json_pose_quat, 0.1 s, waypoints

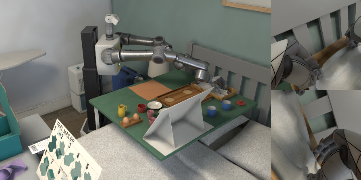R 943 -298 35, 57 -16 -80, 59 76 27, 35, tips 14 25 134, 25 76 136, 7 77 136, -11 77 131. L 839 -166 49, 26 -30 -92, -91 -39 -13, 0, tips 19 -52 131, 22 -65 136, 6 -58 134, -11 -56 132. Base. Camera 449 -2114 978, -8 88 -47, 100 8 -1
{"right": {"position": [0.943, -0.298, 0.035], "rotation": [0.312, 0.348, 0.884, 0.032], "gripper": 0.035, "thumb": [0.014, 0.025, 0.134], "index": [0.025, 0.076, 0.136], "middle": [0.007, 0.077, 0.136], "ring": [-0.011, 0.077, 0.131]}, "left": {"position": [0.839, -0.166, 0.049], "rotation": [0.051, 0.809, -0.551, 0.197], "gripper": 0.000, "thumb": [0.019, -0.052, 0.131], "index": [0.022, -0.065, 0.136], "middle": [0.006, -0.058, 0.134], "ring": [-0.011, -0.056, 0.132]}, "base": [0.000, 0.000, 0.000]}

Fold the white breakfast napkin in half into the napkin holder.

{"right": {"position": [0.940, -0.301, 0.041], "rotation": [0.308, 0.352, 0.883, 0.026], "thumb": [0.015, 0.025, 0.134], "middle": [0.007, 0.076, 0.135], "ring": [-0.011, 0.077, 0.132]}, "left": {"thumb": [0.022, -0.079, 0.115], "index": [0.021, -0.040, 0.125], "middle": [0.006, -0.049, 0.129], "ring": [-0.011, -0.057, 0.132]}, "base": [0.000, 0.000, -0.001]}
